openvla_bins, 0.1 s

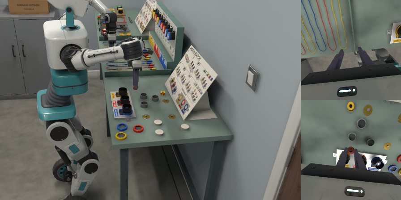R -85 -88 1825, -4 86 51, 19 51 -84, 26. L -250 -276 2050, -5 86 50, 20 50 -84, 60. Base. Camera 937, 5 -86 -50

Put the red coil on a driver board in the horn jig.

119 135 115 128 128 128 0 128 128 128 128 128 128 120 128 128 128
